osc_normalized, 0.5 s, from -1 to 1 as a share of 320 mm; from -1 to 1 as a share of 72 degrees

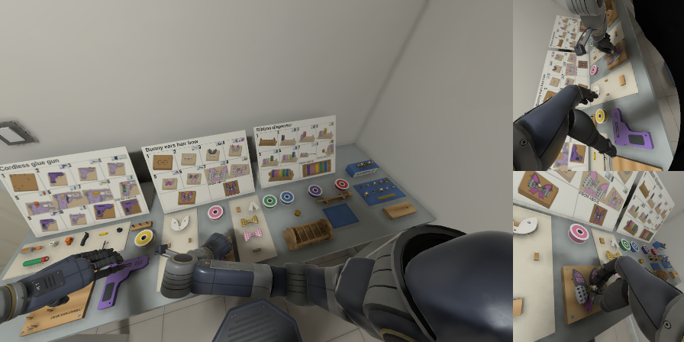R 342 58 55, 0 0 -100, 79 -62 0, 17, tips 15 31 124, 24 63 125, 7 63 125, -10 41 63, -21 39 57. L 310 354 179, 27 17 -95, -43 90 4, 96, tips 15 12 123, 21 -106 124, 4 -106 125, -13 -107 122, -28 -104 102. Base. Camera 109 -19 687, 66 -18 -73, -26 -96 0

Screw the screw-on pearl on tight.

[0.005, 0.001, -0.004, -0.003, 0.004, 0.491, 0.66, 0.000, 0.000, 0.000, 0.000, 0.000, 0.000, 0.000, 0.000, 0.000, 0.000, -0.004, 0.008, 0.000, 0.000, 0.004, 0.000, 0.000, 0.000, 0.000, 0.000, 0.000, -1.00, 0.000, 0.000, 0.000, 0.000, 0.000, 0.000, 0.000, 0.000, 0.000, 0.000, 0.000, 0.000, 0.000, 0.000, 0.000, 0.000, 0.000, 0.000]
